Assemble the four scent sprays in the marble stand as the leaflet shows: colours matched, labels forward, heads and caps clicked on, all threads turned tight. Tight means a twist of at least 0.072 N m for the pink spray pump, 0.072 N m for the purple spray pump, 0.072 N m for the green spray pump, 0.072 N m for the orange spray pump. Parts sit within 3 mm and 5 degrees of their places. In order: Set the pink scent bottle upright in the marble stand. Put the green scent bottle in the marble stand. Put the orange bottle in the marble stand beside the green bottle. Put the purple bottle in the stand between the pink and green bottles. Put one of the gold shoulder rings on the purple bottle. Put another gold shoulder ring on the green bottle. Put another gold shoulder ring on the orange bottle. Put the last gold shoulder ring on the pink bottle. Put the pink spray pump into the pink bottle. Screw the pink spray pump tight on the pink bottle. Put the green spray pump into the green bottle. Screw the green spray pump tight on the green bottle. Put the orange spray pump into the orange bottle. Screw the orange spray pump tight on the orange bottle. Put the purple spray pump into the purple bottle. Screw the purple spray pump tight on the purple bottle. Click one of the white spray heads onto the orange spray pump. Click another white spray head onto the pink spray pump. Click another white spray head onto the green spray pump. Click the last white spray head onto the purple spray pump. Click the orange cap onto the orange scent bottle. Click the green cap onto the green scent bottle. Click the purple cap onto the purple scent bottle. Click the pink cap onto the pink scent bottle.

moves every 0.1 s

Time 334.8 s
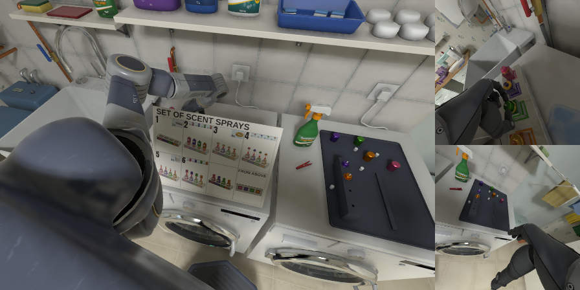C552 R620605239500600500564500577096t515488623i521606624m504606625r487607622l472604602e588609166 L480649404500600500595500469008t515469607i521437609m507455569r490459562l478459555e454563348 E539552

Lt497491497i503510496
Lt498491497i502510496
Lt499490497i501510496
hold
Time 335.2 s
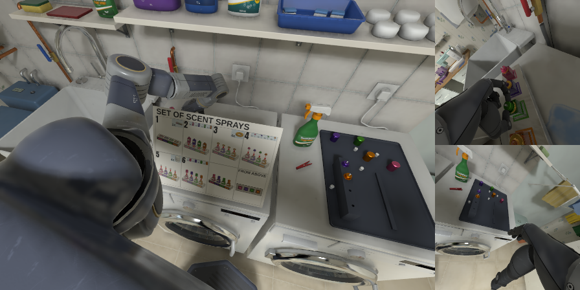C552 R620605239500600500564500577096t515488623i521606624m504606625r487607622l472604602e588609166 L480649404500600500595500469004t510467607i526441608m507455569r490459562l478459555e454563348 E539552

Lt497500500i503500500
Lt496503500i504497500
Lt497504500i504496500
Lt501504500i500495500
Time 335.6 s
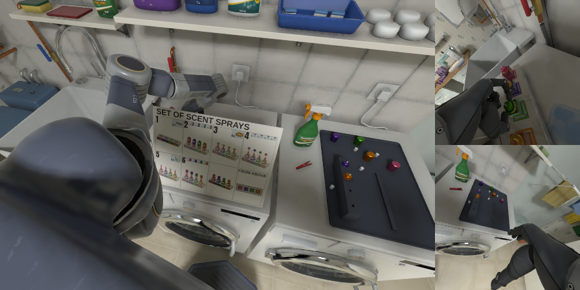C552 R620605239500600500564500577096t515488623i521606624m504606625r487607622l472604602e588609166 L480649404500600500595500469007t506469607i529439608m507455569r490459562l478459555e454563348 E539552

Lt507504500i494494500
Lt512503500i490495500
Lt511502500i489497500
Lt507499500i494502500
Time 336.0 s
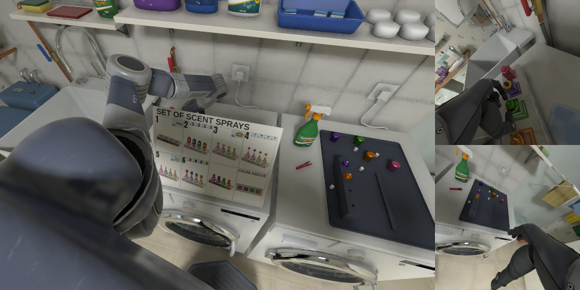C552 R620605239500600500564500577096t515488623i521606624m504606625r487607622l472604602e588609167 L480649404500600500595500469014t518473607i518433608m507455569r490459562l478459555e454563348 E539552

L499500500t503495499i498507499
Lt501491498i501511498
Lt499491498i502510498
Lt498492498
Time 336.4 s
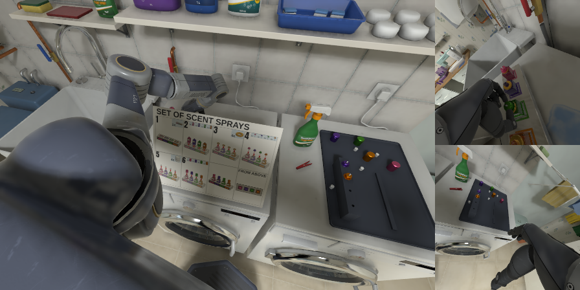C552 R620605239500600500564500577096t515488623i521606624m504606625r487607622l472604602e588609167 L480649404500600500595500469009t519470607i518437609m507455569r490459562l478459555e454563348 E539552

Li502508496
Lt497492497i502509496
Lt497492497i503509496
Lt497491496i504509496
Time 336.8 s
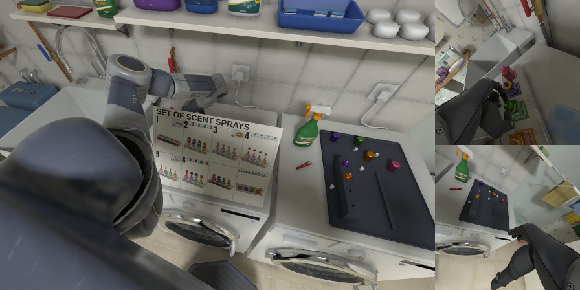C552 R620605239500600500564500577096t515488623i521606624m504606625r487607622l472604602e588609167 L480649404500600500595500469006t514468607i521439608m507455569r490459562l478459555e454563348 E539552

Lt498491497i504508497
Lt498491497
Lt499491497i500508497
Lt497500500i502500500
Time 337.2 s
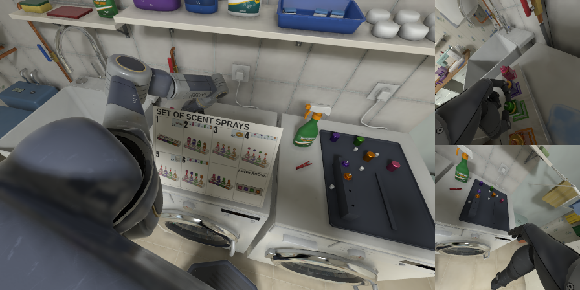C552 R620605239500600500564500577096t515488623i521606624m504606625r487607622l472604602e588609167 L480649404500600500595500469003t509466607i527441608m507455569r490459562l478459555e454563348 E539552

Lt497503500i503498500
Lt497504500i504496500
Lt500504500i502495500
Lt505503500i497494500
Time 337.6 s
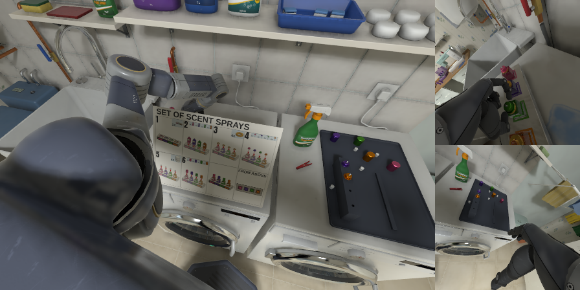C552 R620605239500600500564500577096t515488623i521606624m504606625r487607622l472604602e588609166 L480649404500600500595500469009t507470606i530437608m507455569r490459562l478459555e454563348 E539552

L500500499t510503500i491495500
Lt512503500i489497500
Lt509501500i492500500
Lt505497500i496505500
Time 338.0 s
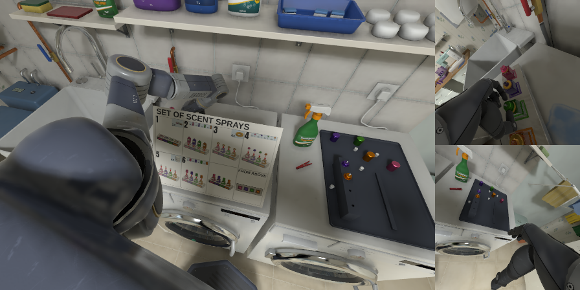C552 R620605239500600500564500577096t515488623i521606624m504606625r487607622l472604602e588609167 L480649404500600500595500469013t519473606i518433608m507455569r490459562l478459555e454563348 E539552

Lt501492499i500509498
Lt500490498i501511497
Lt498492498
Li502509497
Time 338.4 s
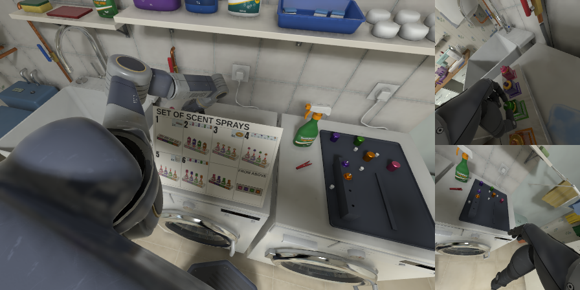C552 R620605239500600500564500577096t515488623i521606624m504606625r487607622l472604602e588609166 L480649404500600500595500469009t518469607i517437609m507455569r490459562l478459555e454563348 E539552

Lt497492497i503509496
Lt497492497i504509496
Lt497492497i504510496
Lt497491497
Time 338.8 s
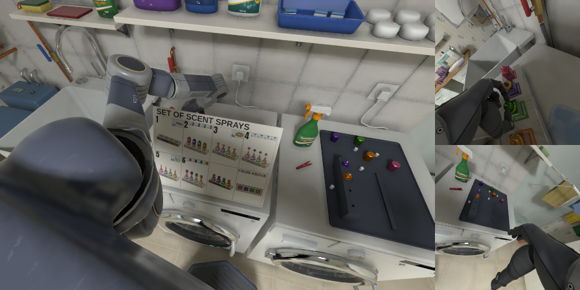C552 R620605239500600500564500577096t515488623i521606624m504606625r487607622l472604602e588609166 L480649404500600500595500469008t514469607i523437609m507455569r490459562l478459555e454563348 E539552

Lt498490497i502511495
Lt498490497
Lt500490497i499510496
Lt498500500i502501499
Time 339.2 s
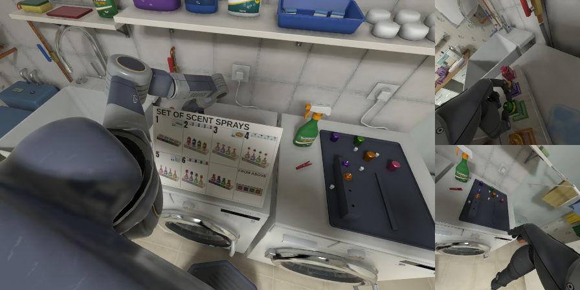C552 R620605239500600500564500577096t515488623i521606624m504606625r487607622l472604602e588609166 L480649404500600500595500469004t508467607i528440609m507455569r490459562l478459555e454563348 E539552

Lt497503500i503498499
Li502497499
Lt502504500i498495500
Lt507504500i492495500
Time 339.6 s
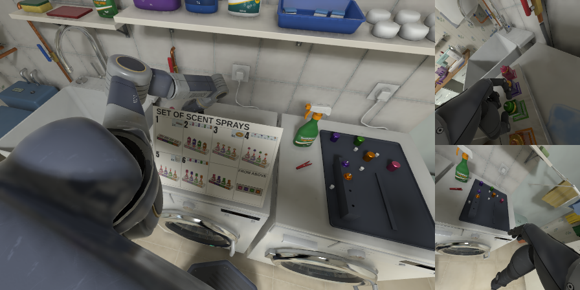C552 R620605239500600500564500577096t515488623i521606624m504606625r487607622l472604602e588609166 L480649404500600500595500469009t508470606i528436608m507455569r490459562l478459555e454563348 E539552

Lt512504500i489496500
Lt510502500i490499500
Lt506499500i495503500
Lt502494499i499508498
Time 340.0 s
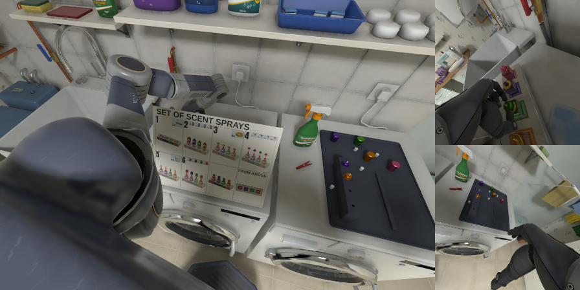C552 R620605239500600500564500577096t515488623i521606624m504606625r487607622l472604602e588609166 L480649404500600500595500469012t519472606i518435608m507455569r490459562l478459555e454563348 E539552

Lt501491498i502510497
Lt499492498i502509497
Lt498492498
Lt497492498
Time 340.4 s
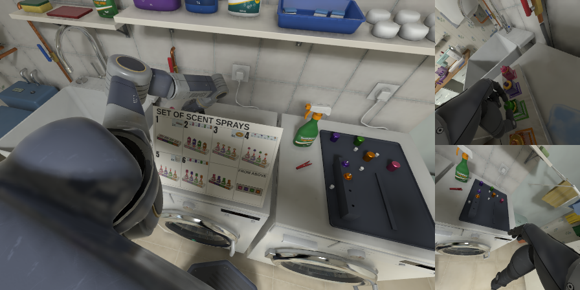C552 R620605239500600500564500577096t515488623i521606624m504606625r487607622l472604602e588609167 L480649404500600500595500469008t518469607i518437609m507455569r490459562l478459555e454563348 E539552

Lt497492497i503509496
Lt496492497
Lt497491497i504510496
Lt497492498
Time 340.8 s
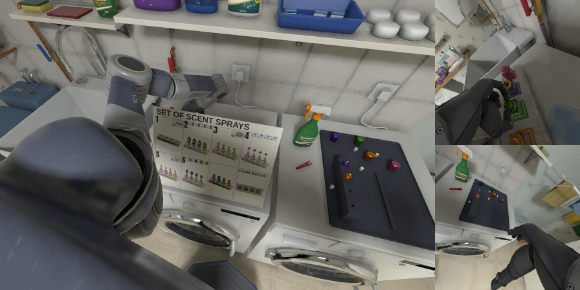C552 R620605239500600500564500577096t515488623i521606624m504606625r487607622l472604602e588609166 L480649404500600500595500469006t512468606i524439608m507455569r490459562l478459555e454563348 E539552

Lt498491498i501509497
Li500508497
Lt498500500i503500500
Lt497503500i504497500
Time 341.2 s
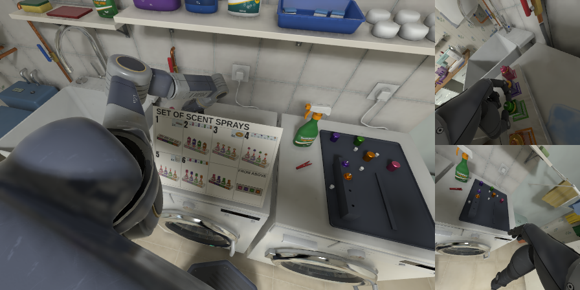C552 R620605239500600500564500577096t515488623i521606624m504606625r487607622l472604602e588609166 L480649404500600500595500469003t508466607i527441608m507455569r490459562l478459555e454563348 E539552

Lt497504500i504496500
Lt500504500i501495500
Lt506504500i495495500
Lt511504500i490495500
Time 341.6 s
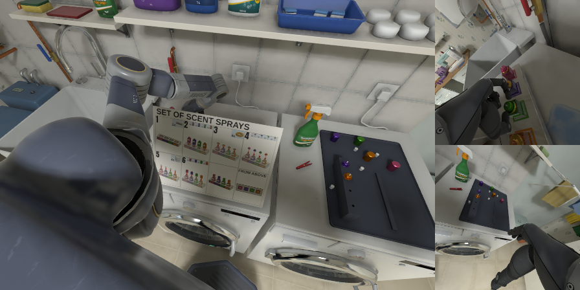C552 R620605239500600500564500577096t515488623i521606624m504606625r487607622l472604602e588609166 L480649404500600500595500469011t510471606i527435608m507455569r490459562l478459555e454563348 E539552

Lt512503500i489497500
Lt508500500i493501500
Lt503496499i497506499
Lt500492498i500510498
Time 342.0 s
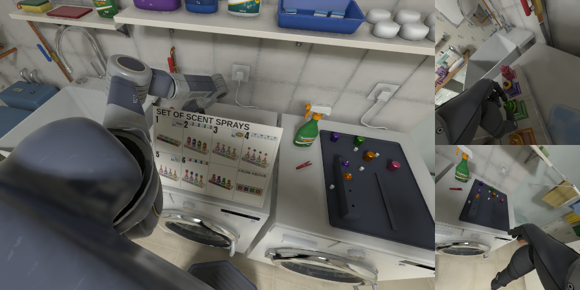C552 R620605238500600500564500577096t515488623i521606624m504606625r487607622l472604602e588609166 L480649404500600500595500469010t520471606i518436608m507455569r490459562l478459555e454563348 E539552

Lt500491498i502510498
Lt498492498i502509497
hold
Lt497492497i502509496
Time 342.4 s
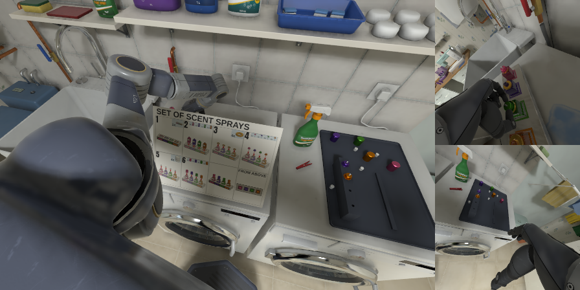C552 R620605239500600500564500577096t515488623i521606624m504606625r487607622l472604602e588609166 L480649404500600500595500469009t517470607i518437609m507455569r490459562l478459555e454563348 E539552

Lt497492497i503509496
Lt497491497i504509496
Lt497491497i503510496
Lt498490497i502510496
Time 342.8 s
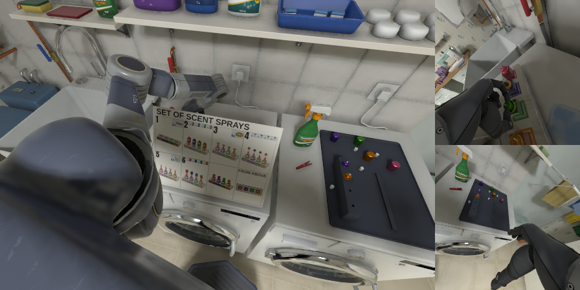C552 R620605239500600500564500577096t515488623i521606624m504606625r487607622l472604602e588609166 L480649404500600500595500469005t512468607i524440608m507455569r490459562l478459555e454563348 E539552

Lt499491498
Lt500491497
Lt497502500i503498500
Lt496504500i504496500
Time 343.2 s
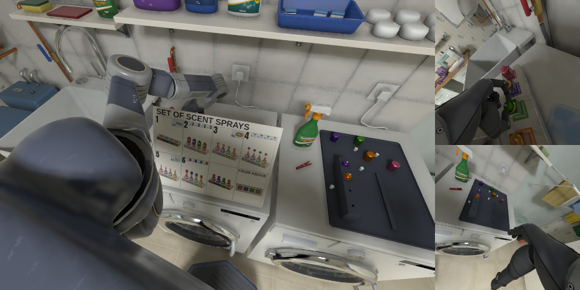C552 R620605239500600500564500577096t515488623i521606624m504606625r487607622l472604602e588609166 L480649404500600500595500469004t508467607i528440608m507455569r490459562l478459555e454563348 E539552

Lt498504500i503495500
L499500499t503504500i498495500
Lt509504500i492495500
Lt512504500i489497500
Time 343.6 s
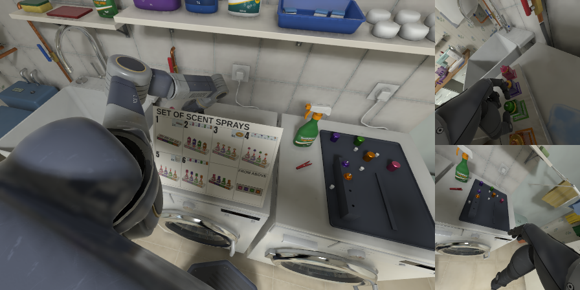C552 R620605239500600500564500577096t515488623i521606624m504606625r487607622l472604602e588609166 L480649404500600500595500469012t513472606i524434608m507455569r490459562l478459555e454563348 E539552

Lt509501500i491499500
Lt505498499i496504499
Lt502493499i500508498
Lt500491498i501511498
